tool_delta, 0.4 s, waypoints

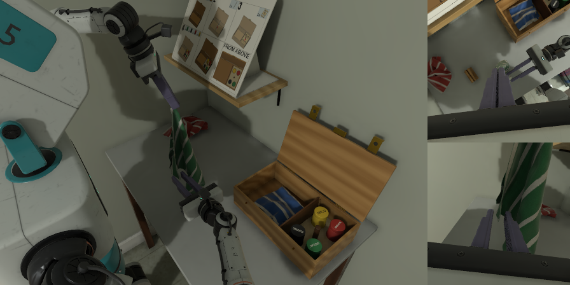R -155 702 657, -58 10 81, 81 0 58, 23. L -138 435 702, 33 94 7, 20 0 -98, 1. Base. Camera 818, -4 64 77, 100 5 0

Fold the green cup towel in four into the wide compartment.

R500499501500500500477 L500500500500500500499
